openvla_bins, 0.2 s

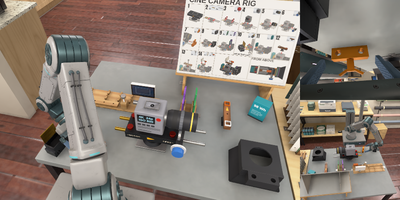R -257 172 887, 64 75 17, 55 -60 58, 110. Base. Camera 795, -2 -71 -71

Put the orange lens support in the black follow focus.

128 129 129 128 128 128 255 128 128 128
